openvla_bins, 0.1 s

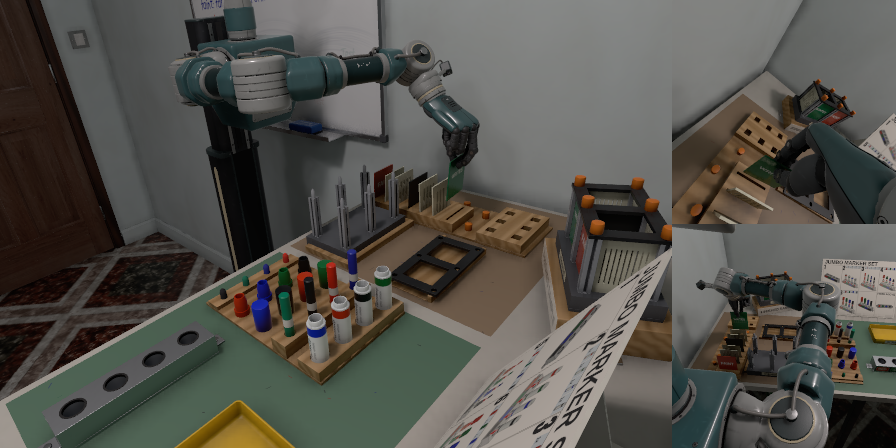R 259 -134 943, 9 88 46, 73 26 -64, 0, tips 15 39 124, 24 52 126, 7 53 125, -10 41 58, -21 40 53. Base. Camera 490, -8 -88 -46

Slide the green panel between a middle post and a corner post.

119 114 123 128 128 128 0 128 128 128 128 128 128 128 128 128 127 129 127 128 128 128 128 128 128
